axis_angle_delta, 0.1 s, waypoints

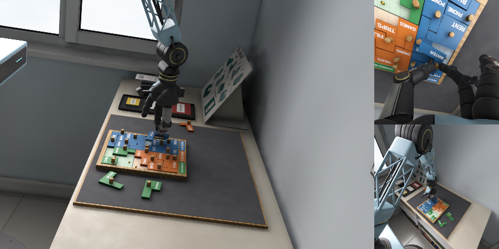R 645 187 89, -1 6 -100, -32 95 6, 9, tips 0 -17 176, 30 105 171, 0 15 178, -30 105 171. Base. Camera 622 -1199 706, 8 92 -39, 99 -2 15

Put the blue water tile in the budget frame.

position: -0.8 2.7 -0.5; rotation: -0.01 -0.01 1.00 7.4; gripper: 0.0; thumb: 0.0 0.4 -0.2; index: 0.0 0.0 0.0; middle: 0.0 -0.6 -0.2; ring: 0.0 0.0 0.0
base: 0.1 0.0 0.0
